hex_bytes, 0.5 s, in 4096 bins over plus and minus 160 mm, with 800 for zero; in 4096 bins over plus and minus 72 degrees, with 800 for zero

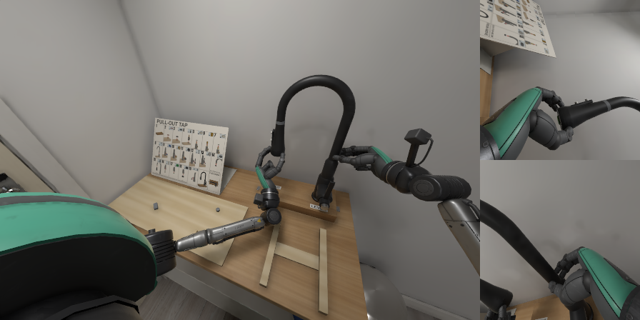R 299 307 416, -68 41 61, 67 -1 74, 17, tips 22 30 123, 23 63 125, 6 61 124, -10 42 58, -22 41 52. L 114 331 484, 61 -56 56, 67 -2 -75, 45, tips 21 -19 123, 24 -79 125, 5 -80 127, -10 -43 56, -22 -42 51. Base. Head 32 31. Camera 1339, -3 59 81, 100 5 0

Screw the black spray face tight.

800800800800800800F267C772D85780B8638168008338078027ED8377FB7F381E6CA7FB7278008038074CF7C689C8147F676980080B7827F68078168428038148357FF801801800800
